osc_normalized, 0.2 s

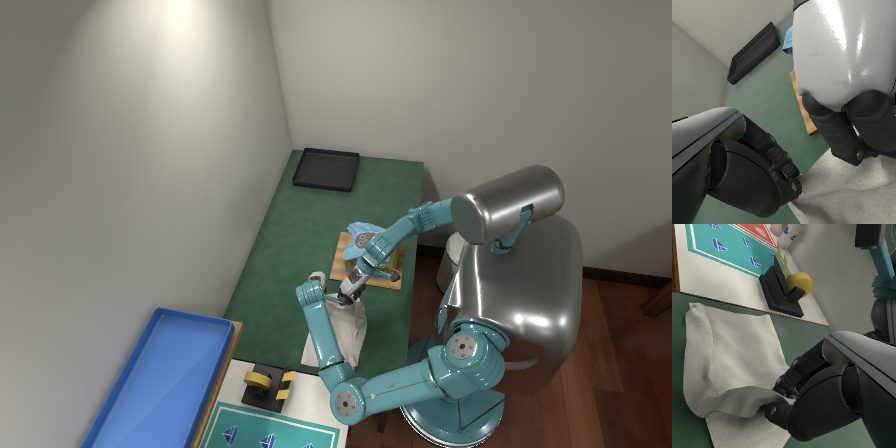R 420 68 99, 1 1 -100, 60 80 1, 0, tips 16 42 122, 21 55 124, 4 56 124. L 522 92 99, 0 1 -100, -45 89 1, 0, tips 16 -42 122, 20 -56 124, 4 -56 124. Base. Camera 198 575 1195, 28 -55 -78, -92 -40 -5

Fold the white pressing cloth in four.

[-0.015, 0.100, 0.041, 0.000, 0.000, 0.000, 1.00, 0.000, 0.000, 0.000, 0.000, 0.000, 0.000, 0.000, 0.000, 0.000, -0.015, 0.097, 0.038, 0.000, 0.000, 0.000, 1.00, 0.000, 0.000, 0.000, 0.000, 0.000, 0.000, 0.000, 0.000, 0.000, 0.000, 0.000, 0.000]
